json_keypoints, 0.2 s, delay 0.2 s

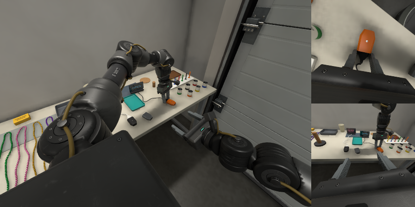R 393 274 977, 9 94 -31, 96 0 28, 80. L 560 560 817, 5 -16 -99, -95 -31 0, 38. Camera 101 68 1368, 45 60 -66, 80 -60 0
{"right": {"points": [381.5, 160.6, 1014.6, 344.4, 274.0, 962.9, 440.6, 273.9, 990.9]}, "left": {"points": [553.7, 579.2, 934.8, 532.3, 550.7, 816.7, 587.2, 568.6, 816.5]}}

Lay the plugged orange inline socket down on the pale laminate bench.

{"right": {"points": [381.5, 160.7, 1014.5, 344.4, 274.1, 962.8, 440.6, 274.1, 990.8]}, "left": {"points": [553.8, 580.8, 943.3, 528.5, 551.1, 825.1, 591.0, 571.3, 824.9]}}
